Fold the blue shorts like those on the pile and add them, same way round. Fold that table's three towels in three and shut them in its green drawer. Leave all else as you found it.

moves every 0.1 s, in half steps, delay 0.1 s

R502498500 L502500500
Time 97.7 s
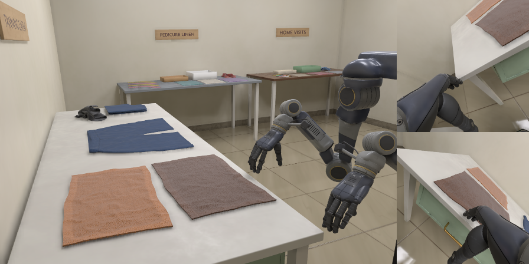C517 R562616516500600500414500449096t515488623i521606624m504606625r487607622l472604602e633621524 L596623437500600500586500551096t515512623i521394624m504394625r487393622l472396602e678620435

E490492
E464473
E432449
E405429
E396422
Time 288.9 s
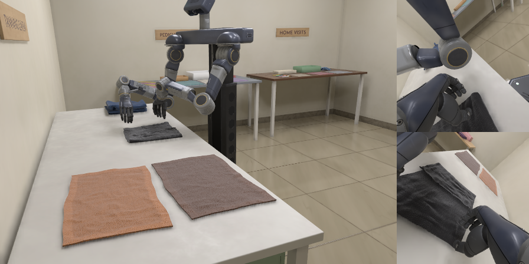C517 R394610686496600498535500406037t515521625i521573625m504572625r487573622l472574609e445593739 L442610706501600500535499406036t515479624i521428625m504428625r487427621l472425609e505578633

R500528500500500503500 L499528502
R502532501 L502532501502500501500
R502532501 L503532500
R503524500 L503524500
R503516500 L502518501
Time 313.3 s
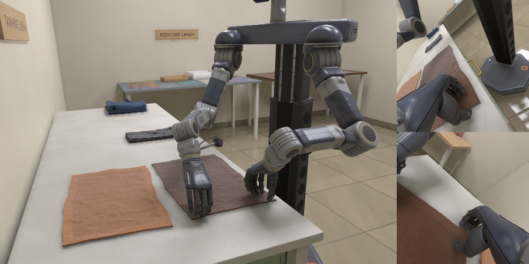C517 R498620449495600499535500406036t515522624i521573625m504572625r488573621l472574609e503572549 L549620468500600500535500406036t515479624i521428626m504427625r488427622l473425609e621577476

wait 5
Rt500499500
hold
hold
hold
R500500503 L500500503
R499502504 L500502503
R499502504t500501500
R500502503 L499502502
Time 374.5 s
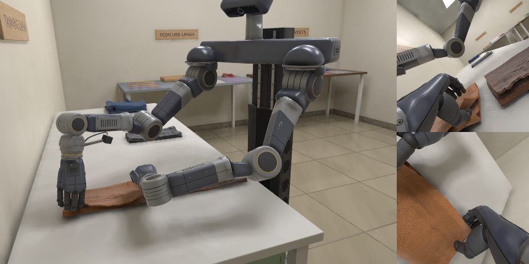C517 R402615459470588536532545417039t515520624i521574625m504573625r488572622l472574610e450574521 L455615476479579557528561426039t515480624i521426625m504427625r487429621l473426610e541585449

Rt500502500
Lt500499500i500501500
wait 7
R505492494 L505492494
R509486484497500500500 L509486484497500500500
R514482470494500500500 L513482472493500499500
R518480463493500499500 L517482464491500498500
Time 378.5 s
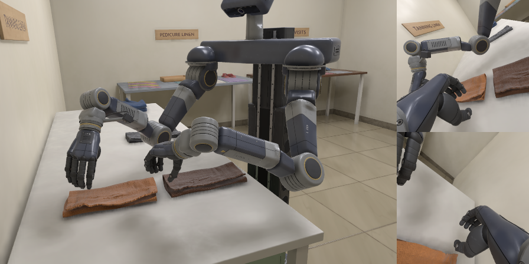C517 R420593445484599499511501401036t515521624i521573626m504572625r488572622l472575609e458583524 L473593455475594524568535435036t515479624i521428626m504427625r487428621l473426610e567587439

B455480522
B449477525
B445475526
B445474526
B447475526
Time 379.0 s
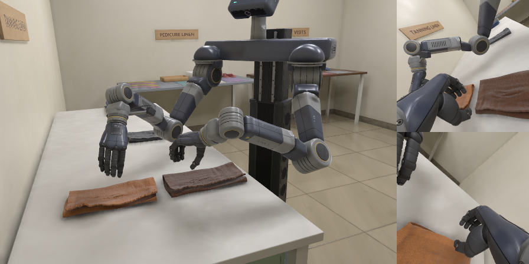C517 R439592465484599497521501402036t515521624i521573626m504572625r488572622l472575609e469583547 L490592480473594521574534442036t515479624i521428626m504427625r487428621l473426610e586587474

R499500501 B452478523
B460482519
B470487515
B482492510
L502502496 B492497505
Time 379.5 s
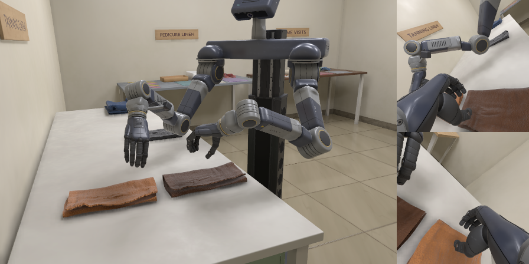C517 R450592478485599496527500404036t515521624i521573626m504572625r488572622l472575609e474583562 L500592497472594519578534447036t515479624i521428626m504427625r487428621l473426610e596587497

B493499509
B484497521
B472494536
B462491550
B454489560
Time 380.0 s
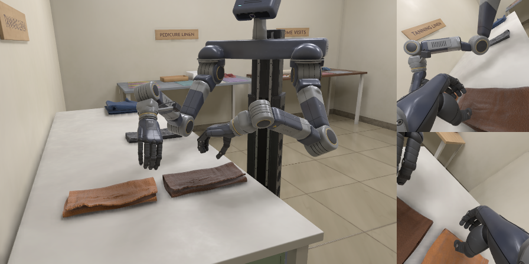C517 R467592477485599495537501407036t515521624i521573626m504572625r488572622l472575609e482584563 L515592500470594516583534455036t515479624i521428626m504427625r487428621l473426610e610587512

B448487567
B446486570
B446486571
B448487569
B453488564
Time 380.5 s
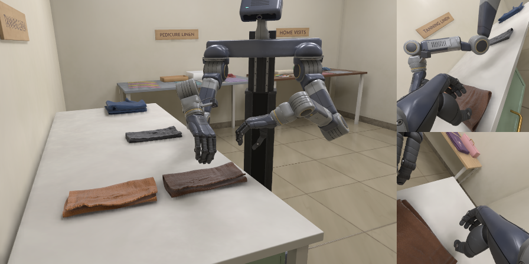C517 R508592484487599491560501420036t515521624i521573626m504572625r488572622l472575609e500583571 L548592520466594508591534479036t515479624i521428626m504427625r487428621l473426610e637587555

B459490555
B468492543
B478495529
B489497515
hold
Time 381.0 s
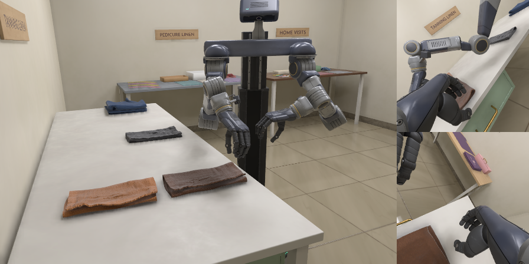C517 R529592493488599489571500430036t515521624i521573626m504572625r488572622l472575609e509583577 L564592533466594503594534492036t515479624i521428626m504427625r487428621l473426610e647587581

hold
hold
hold
hold
hold
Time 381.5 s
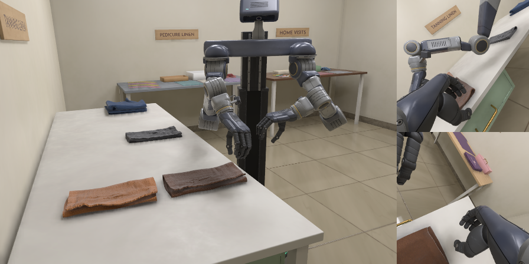C517 R529592492488599489571500430036t515521624i521573626m504572625r488572622l472575609e509583577 L564592533466594503594534492036t515479624i521428626m504427625r487428621l473426610e647587581

hold
hold
hold
L500502502t500501500i500499500m500499500r500499500l500498500
L507514503499496504500t500504500i500496500m500496500r500495500l500495500
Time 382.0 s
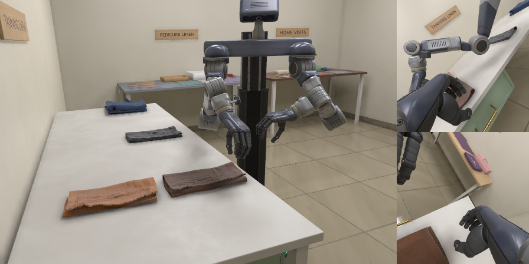C517 R529592492488599489571500429036t515521624i521573626m504572625r488572622l472575609e509583577 L564592533466594503594534492037t515479624i521427626m504427625r487427621l473425610e647587581

L513530504499490508500
L519548505500486512500i500497500
L521564502499484516500
L518570501499482518500
L514570499499480518500
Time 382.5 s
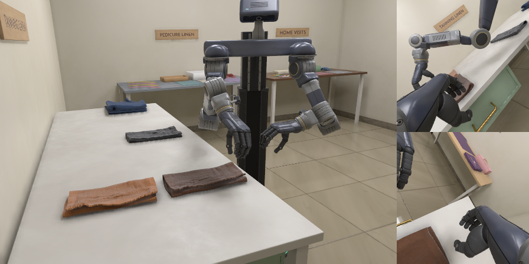C517 R529592492488599489571500430036t515521624i521573626m504572625r488572622l472575609e509583577 L568606533454589497589546504044t515483624i521424626m504423625r487423621l473421610e646599597

L510570498499480518500
L504570499499482516500
L499568496497484515500
L493566493496486513500
L486566492496486513500
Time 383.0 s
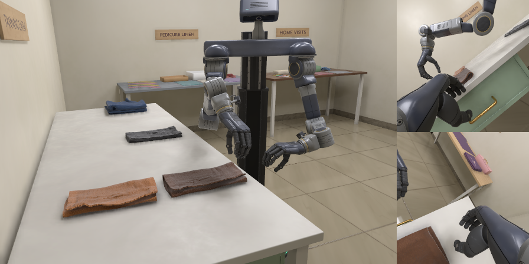C517 R529592492488599489571500429036t515521624i521573626m504572625r488572622l472575609e509583577 L568625531442580487579560517044t515483624i521424626m504423625r487423621l473421610e639606612

L480566491494486513500
L474564489495486515500
L469560487497486515500
L472550489498488511500
L480536491497490507500
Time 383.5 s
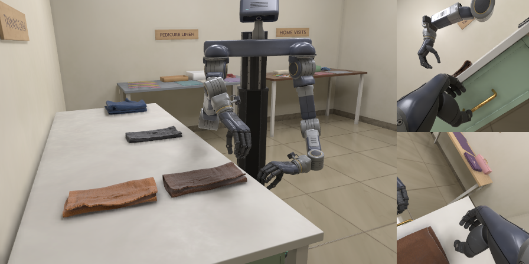C517 R529592492488599489571500429036t515521624i521573626m504572625r488572622l472575609e509583577 L560642527434572477568570524044t515483624i521424626m504423625r487423621l473421610e634608614

L489518496
hold
hold
hold
L496502501
L490508500
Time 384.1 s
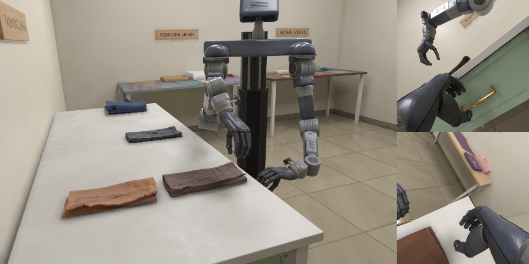C517 R529592492488599489571500430036t515521624i521573626m504572625r488572622l472575609e509583577 L559645526434571475566571525044t515483624i521424626m504423625r487423621l473421610e633608613

L486512499
L482516499
L479518498
L479518498e498494476
L481518497
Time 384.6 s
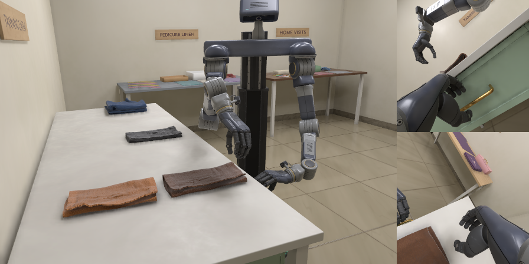C517 R529592492488599489571500429036t515521624i521573626m504572625r488572622l472575609e509583577 L554649525434571475566571525044t515483624i521424626m504423625r487423621l473421610e632607608

L481518497
L480518500
L480518500
L486514499
L490510500
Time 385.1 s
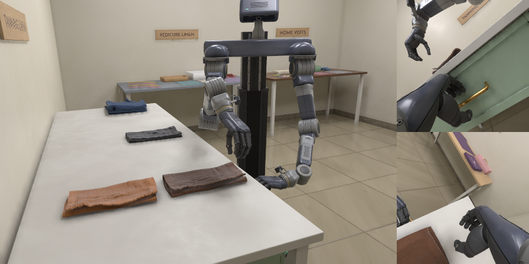C517 R529592492488599489571500429036t515521624i521573626m504572625r488572622l472575609e509583577 L549655524434571475566571525044t515483624i521424626m504424625r487423621l473421610e629605604

hold
L494502501m500497501
Lm500496501
hold
Lt500496500i500505500m500502501r500504500l500502500
Lt500495500i500506500m500503501r500505500l500503500
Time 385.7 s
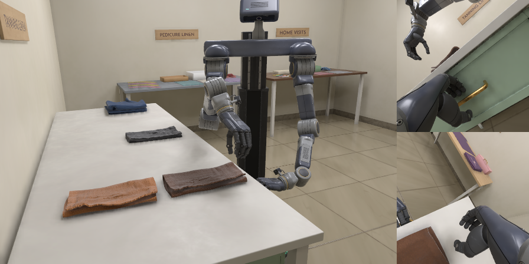C517 R529592492488599489571500430036t515521624i521573626m504572625r488572622l472575609e509583577 L548655524433570474565571525043t515483624i521424626m504426625r487423621l473421610e629605603

Li500506500m500504501l500503500
Lt500496500i500506500m500504500r500505500l500503500
Lt500496500i500506500m500504500r500505500l500503500
Li500506500m500505500l500503500
Lt500496500i500506500m500504500r500505500l500504500
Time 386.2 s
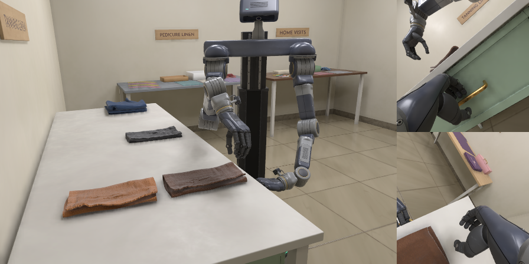C517 R529592492488599489571500429036t515521624i521573626m504572625r488572622l472575609e509583577 L547656524434571475566571525028t515476624i521433626m504434625r487431621l473426610e628605603

Lt500496500i500506500m500505500r500504500l500504500
Lt500496500i500506500m500505500r500504500l500504500
Lt500496500i500506500r500505500l500505500
Lt500496500i500506500m500505500l500505500
Lt500496500i500507499m500505500r500505500l500506500
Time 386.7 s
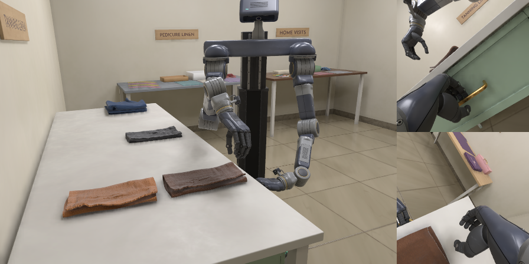C517 R529592492489599489571500429036t515521624i521573626m504572625r488572622l472575609e509583577 L547656524434571475566571525014t515471624i521442626m504441625r487437621l472432610e628605603

Lt500496500i500507499m500505500r500505500l500506500
Lt500495500m500505500r500505500l500506500
Lt500495500i499500500m500505500r500505500l500506500
Lt500495500i500499500r500505500l500506500
Lt500499500i500501500m499500500r500506500l500507500
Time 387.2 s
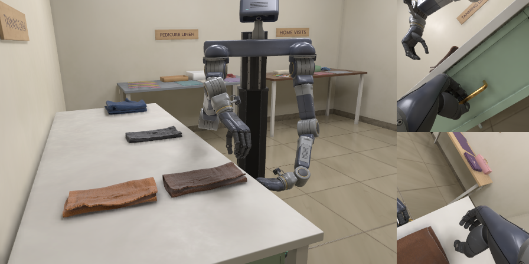C517 R529592492489599489571500429036t515521624i521573626m504572625r488572622l472575609e509583577 L547656524434571475566571525002t515465625i521448626m504448625r487445621l472441610e628605603

Lt501485495i499510497m500503498r500508500l500509500
Lt503470485i498518492m501507495r501505498
Lt506460477i498523488m501511494r502508496l501505499
Lm501509495r502508496l502505498
Lr501506497
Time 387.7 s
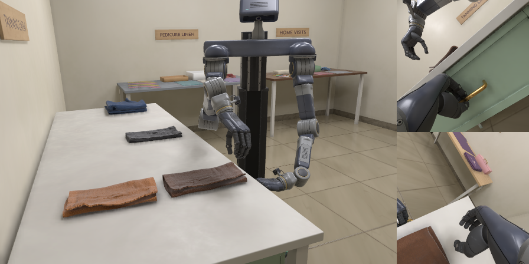C517 R529592492489599489571500429036t515521624i521573626m504572625r488572622l472575609e509583577 L547656524434571475567570524000t515461623i521451625m504452623r488449622l472448610e628605603

Lm501506497
Ll503505498
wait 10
L507494503m500505498r501506497l504505498
L511494504
L513494506
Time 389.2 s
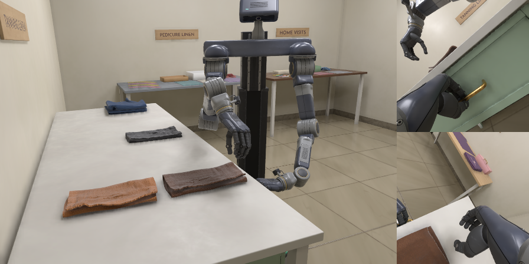C517 R529592492489599489571500429036t515521624i521573626m504572625r488572622l472575609e509583577 L547656524434571474567570524000t515461623i520451625m505452624r487450621l472448610e628605603

L518494507
L520494509
L522494508
L522494508
L520494509t505464479r502507496
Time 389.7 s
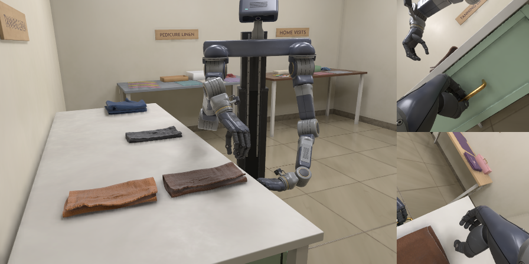C517 R529592492489599489571500429036t515521624i521573626m504572625r488572622l472575609e509583577 L550656525434571475567570523000t515460623i520450625m505452624r487449622l472447610e630606605

L518494507
L516494507
L513494506
hold
hold
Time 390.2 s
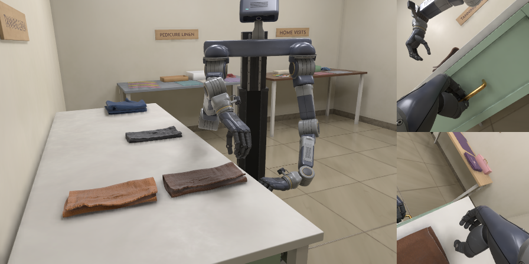C517 R529592492489599489571500430036t515521624i521573626m504572625r488572622l472575609e509583577 L553656526434571474567570524000t515461623i520451625m505453624r488450621l472447610e631606607

hold
L507494503t505463478i498521489m500507495r500504498l501504498
L516494507
L526494511
L539494515
L546492518
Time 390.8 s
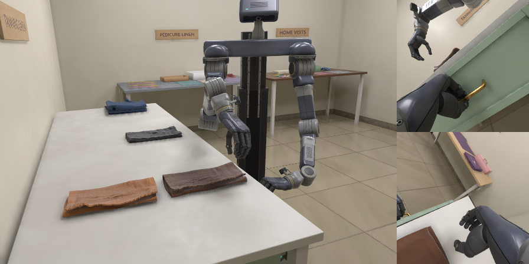C517 R529592492489599489571500429036t515521624i521573626m504572625r488572622l472575609e509583577 L557656528434571475567570524000t515460623i521451625m503454623r488450621l472447610e632607611

L546492518
L546492518
L546492518
L546494518
L546494518
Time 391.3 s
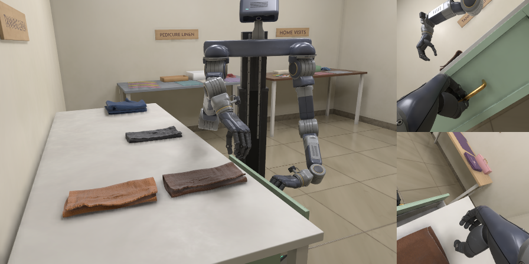C517 R529592492489599489571500429036t515521624i521573626m504572625r488572622l472575609e509583577 L569656532434571475567571524000t515460623i521451625m503454623r488450621l472447610e633609618

L546494518
L546494518
L546494518
L546494518
L546494516
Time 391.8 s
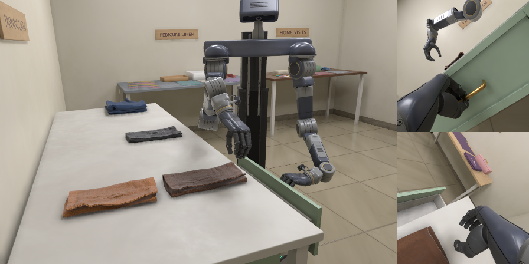C517 R529592492489599489571500429036t515521624i521573626m504572625r488572622l472575609e509583577 L580656537434571474566571524000t515460623i521451625m503454623r488450621l472447610e633610623

L544494516
L546494518500500500500
L546494518
L542494517
L533494512
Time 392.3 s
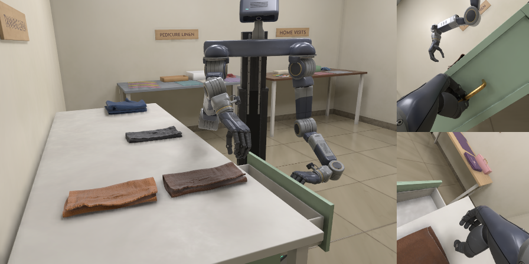C517 R529592492489599489571500429036t515521624i521573626m504572625r488572622l472575609e509583577 L592656541434570474566571523000t515460623i521451625m503454623r488450621l472447609e632610626

L520494509
hold
hold
hold
L505492503
L509492504
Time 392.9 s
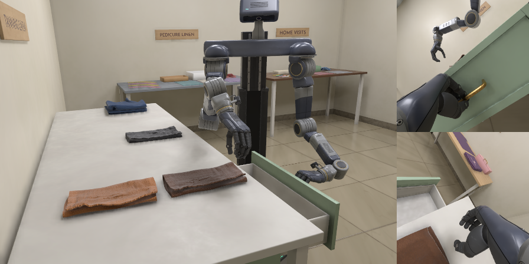C517 R529592492488599489571500429036t515521624i521573626m504572625r488572622l472575609e509583577 L595656542434571474567571523000t515460623i521451625m503454623r488450621l472447609e632610626

L513494506
L515494505
L515492505
L513492506
L513494506
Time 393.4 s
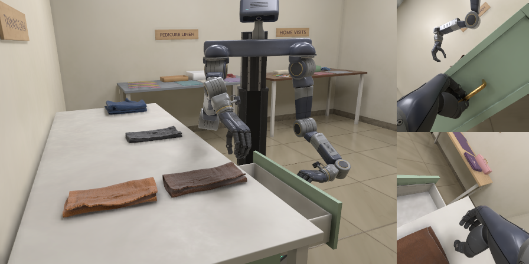C517 R529592492488599489571500429036t515521624i521573626m504572625r488572622l472575609e509583577 L598656543434571474567571523000t515460623i521451625m503454623r488450621l472447609e632610626

L513494506
L515492505
L515494505
L515494505
L515492505
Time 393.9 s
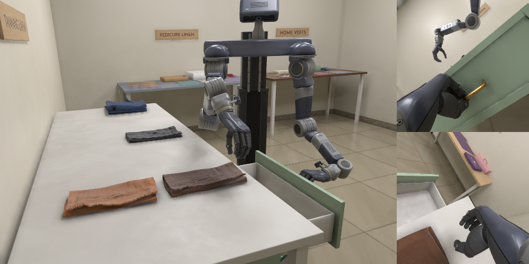C517 R529592492488599489571500429036t515521624i521573626m504572625r488572622l472575609e509583577 L601656544434571474567571523000t515460623i521451625m503454623r488450621l472447609e632610626

L515492505
L513494506
L513494506
L515494505
L515494505
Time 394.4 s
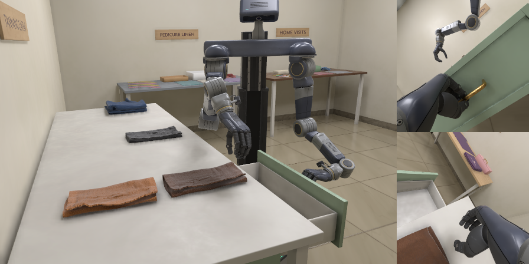C517 R529592492488599489571500429036t515521624i521573626m504572625r488572622l472575609e509583577 L604656546434570474566571523000t515460623i521451625m503454623r488450621l472447609e632610626

L515494505
L515494505
L515492505
L513494506
L513494506
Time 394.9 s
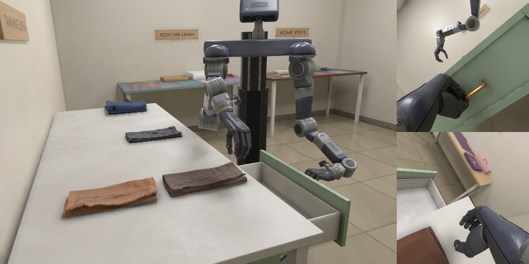C517 R529592492488599489571501429036t515521624i521573626m504572625r488572622l472575609e509583577 L607656547434570474567571523000t515460623i521451625m503454623r488450621l472447609e633610626

L515494505
L515494505
L515494505
L515494505
L515494505
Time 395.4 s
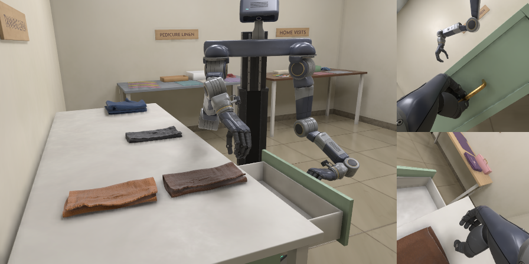C517 R529592492488599489571500429036t515521624i521573626m504572625r488572622l472575609e509583577 L610656548434570474567571523000t515460623i521451625m503454623r488450621l472447609e633610626

L515492505
L513492506
L513494506
L515494505
L515494505
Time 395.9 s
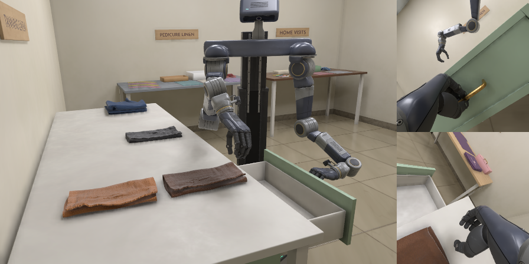C517 R529592492488599489571501429036t515521624i521573626m504572625r488572622l472575609e509583577 L613656549434570474567571523000t515460623i521451625m503454623r488450621l472447609e634610626

L513494506
L513494506
L515494505
L515494505
L515494505
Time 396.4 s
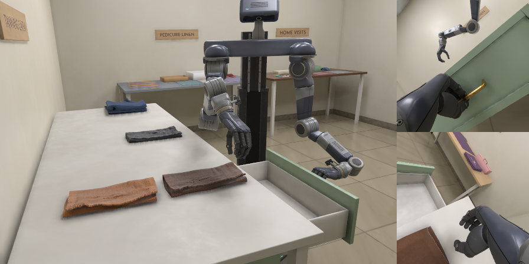C517 R529592492488599489571500429036t515521624i521573626m504572625r488572622l472575609e509583577 L616656550434570474567571523000t515460623i521451625m503454623r488450621l472447609e634610626

L515494505
L515494505
L513494506
L511494504
hold
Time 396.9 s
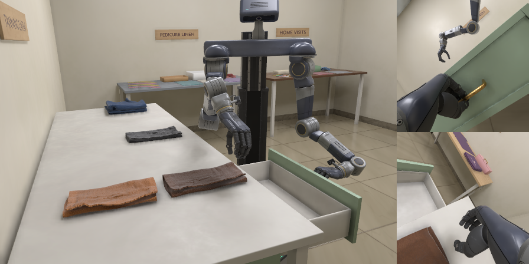C517 R529592492488599489571501429036t515521624i521573626m504572625r488572622l472575609e509583577 L618656551434570474566571523000t515460623i521451625m503454623r488450621l472447609e635610626

hold
L504494501
hold
L507492503
L511492504
L513492504
L513492506
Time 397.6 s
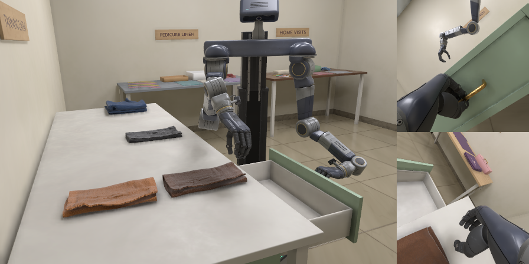C517 R529592492488599489571501429036t515521624i521573626m504572625r488572622l472575609e509583577 L620656551434570475566571523000t515460623i521451625m503454623r488450621l472447609e636609625

L515492505
L515492505
L515492505
L515492505
L515492505
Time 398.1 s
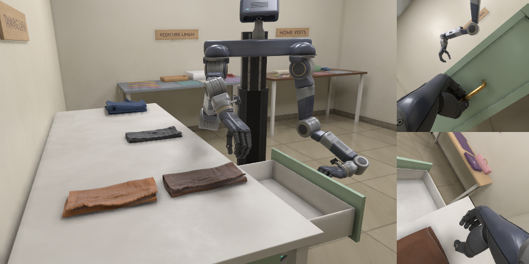C517 R529592492488599489571501429036t515521624i521573626m504572625r488572622l472575609e509583577 L623656553434570474567571523000t515460623i521451625m503454623r488450621l472447609e636609625

L515492505
L515492505
L515492505
L513490506
L513490506
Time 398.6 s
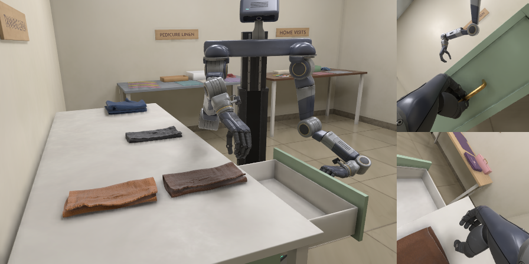C517 R529592492488599489571501429036t515521624i521573626m504572625r488572622l472575609e509583577 L626656554434571474566571524000t515461623i521451624m503454623r488450621l472447609e637609625

L515490505
L515490505
L515490505m502505497l501503499
L515490505
L515490505
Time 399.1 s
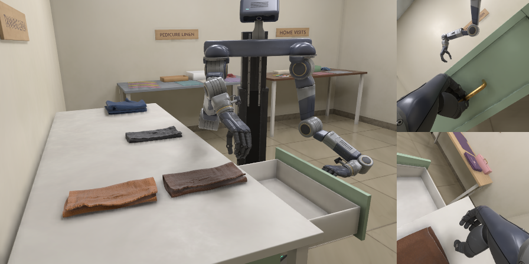C517 R529592492488599489571501429036t515521624i521573626m504572625r488572622l472575609e509583577 L628656555434570475566571524000t515461623i521452624m505454623r488450621l472447609e639609624

L515490505
L517490505
L498498502500500500500
hold
hold
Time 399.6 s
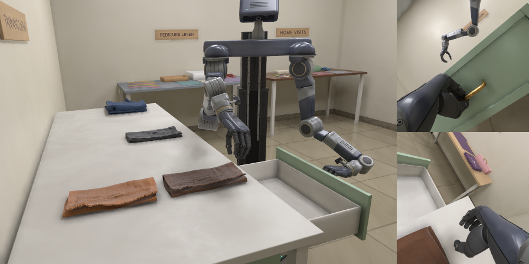C517 R529592492488599489571500430036t515521624i521573626m504572625r488572622l472575609e509583577 L629657555434570474566571523000t515460623i521451625m505454623r488451620l472447610e639609624

hold
hold
hold
L500498502500500500500
hold
Lt506463479i497521489m500506496l502504499
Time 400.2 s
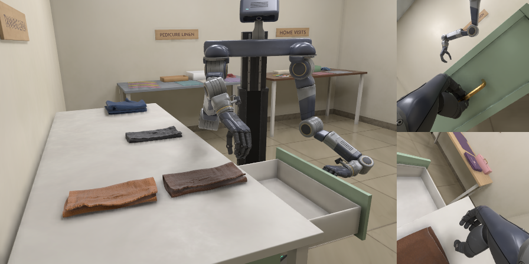C517 R529592492488599489571501430036t515521624i521573626m504572625r488572622l472575609e509583577 L628657555434570474567571522000t515459623i521451625m505454623r488451620l472447610e639609624

hold
Lt504471485i498516492m499505497r500502499l501503499
Lt501490496i499506497m499502499r500501500l500501499
Lt500501500i500499500m500499500r500499500l500499500
Lt500503500i501498500m501497501r500498500l500498500
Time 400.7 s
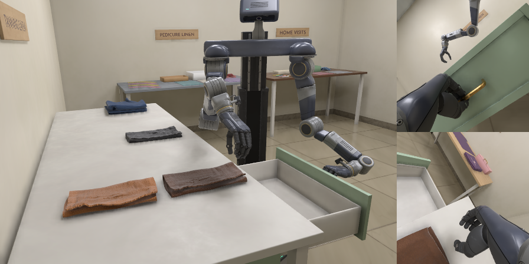C517 R529592492488599489571500430036t515521624i521573626m504572625r488572622l472575609e509583577 L628657555434570474567571522000t515460623i521451625m505455623r488451621l472446610e639609624

Lt500503500i501497500m500496500r500496500l500498500
Lt500503500i500496500m500495500r500495500l500497500
Lt499513500i500485500m500484501r500487500l500486500
Lt499518501i499480500m500479502r500483501l500481500
Lt500513501m499482502
